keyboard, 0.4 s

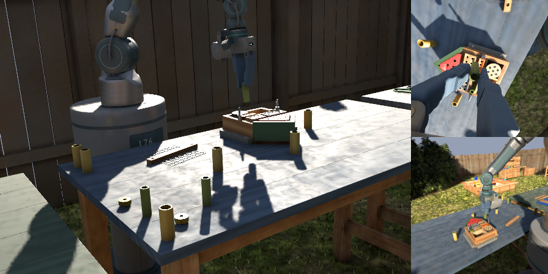R 110 247 1474, 5 99 -11, -55 12 83, 20. Base. Camera 1191, -1 28 96, 100 5 0

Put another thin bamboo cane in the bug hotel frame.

> d61 f20 w52 k1 x20
